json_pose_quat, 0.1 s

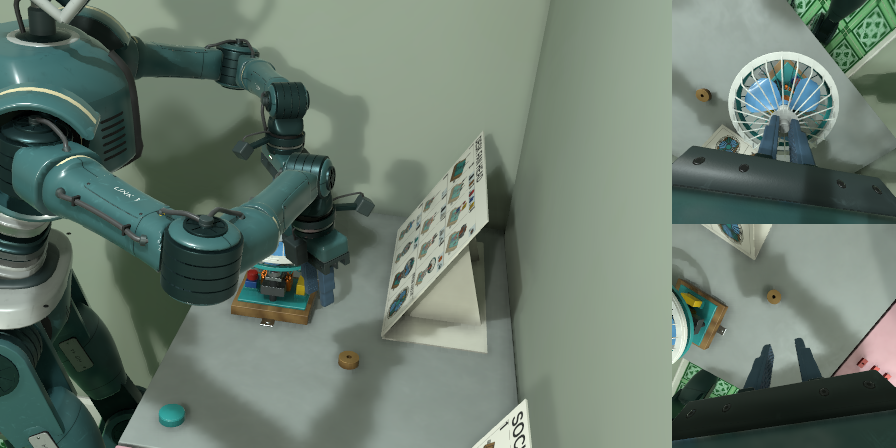R 444 -172 182, 15 8 -99, 50 -87 0, 31. L 401 78 195, 0 0 -100, -26 96 0, 15. Base. Camera 273 -1269 882, 15 87 -46, 99 -13 8
{"right": {"position": [0.444, -0.172, 0.182], "rotation": [0.021, -0.963, -0.257, -0.083], "gripper": 0.031}, "left": {"position": [0.401, 0.078, 0.195], "rotation": [0.002, 0.133, -0.991, 0.000], "gripper": 0.015}, "base": [0.000, 0.000, 0.000]}

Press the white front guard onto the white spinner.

{"left": {"position": [0.401, 0.079, 0.194], "gripper": 0.000}}
